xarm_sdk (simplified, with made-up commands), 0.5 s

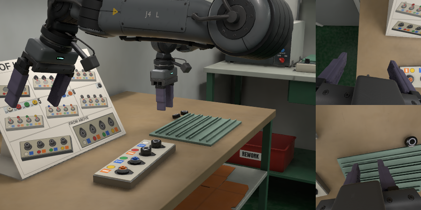R 349 -308 80, -3 1 -100, 0 -100 -1, 41. L 325 294 227, 42 11 -90, -12 -98 -18, 94. Base. Camera -308 916 430, 47 -85 -24, -87 -49 0
right.set_servo_cartesian([349.0, -308.4, 79.6, -179.7, 1.6, 0.2])
right.set_gripper_position(373)
left.set_servo_cartesian([325.2, 294.2, 227.5, -168.8, -23.6, -11.4])
left.set_gripper_position(850)
base.move(0.0, 0.0, 0.0)

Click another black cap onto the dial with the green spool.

right.set_servo_cartesian([380.9, -414.0, 72.8, -179.7, 13.0, -0.1])
left.set_servo_cartesian([325.9, 294.6, 227.6, -168.9, -23.5, -11.3])
base.move(-0.1, -0.1, 0.0)
